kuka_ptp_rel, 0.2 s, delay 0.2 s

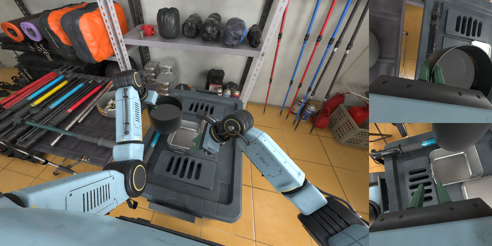R joints 34 11 -48 95 -128 79 -34, 420 56 564, 6 57 -82, 100 -5 4, 32. L joints 31 -7 18 93 -2 -97 159, 558 277 596, 44 -10 -89, -10 -99 7, 8. Torso joints 18. Camera 98 19 1048, 65 16 -74, 24 -97 0

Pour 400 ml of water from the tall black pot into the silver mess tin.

R: PTP_REL {A1 0.05, A2 -0.18, A3 -0.10, A4 -0.24, A5 -0.09, A6 -0.12, A7 0.00}
L: PTP_REL {A1 -0.28, A2 -0.13, A3 -0.13, A4 0.32, A5 -0.09, A6 0.39, A7 0.00}
L: GRIP(1.4)
